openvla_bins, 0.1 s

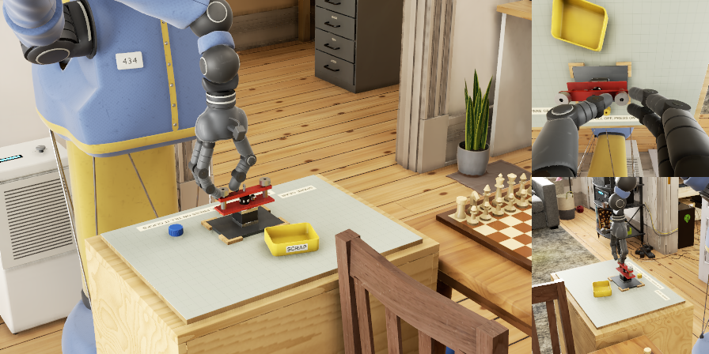R -89 16 1862, 1 91 41, -89 20 -42, 25, tips 0 -24 176, 15 23 178, -15 23 178. Camera 894, -1 -91 -41

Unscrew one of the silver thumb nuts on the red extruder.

128 128 128 128 162 143 41 128 128 128 128 128 128 128 128 128
